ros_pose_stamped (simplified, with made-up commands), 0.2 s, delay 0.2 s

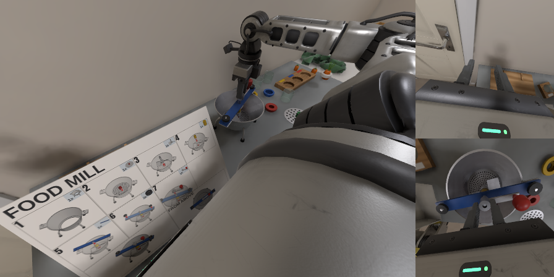R 340 -493 175, 0 0 -100, 20 -98 0, 25. L 493 280 328, 80 -17 -58, -21 -98 1, 46. Base. Head -46 52. Camera 92 -54 518, 43 -44 -79, -72 -70 0
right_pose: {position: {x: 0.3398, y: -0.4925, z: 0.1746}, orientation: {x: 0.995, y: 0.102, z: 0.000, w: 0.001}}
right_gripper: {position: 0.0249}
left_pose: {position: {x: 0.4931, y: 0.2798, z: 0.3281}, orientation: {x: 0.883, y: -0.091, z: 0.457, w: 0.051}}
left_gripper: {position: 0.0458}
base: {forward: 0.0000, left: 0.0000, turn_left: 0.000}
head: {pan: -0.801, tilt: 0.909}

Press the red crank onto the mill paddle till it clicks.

right_pose: {position: {x: 0.3399, y: -0.4925, z: 0.1565}, orientation: {x: 0.995, y: 0.102, z: 0.000, w: 0.002}}
right_gripper: {position: 0.0147}
head: {pan: -0.799, tilt: 0.908}
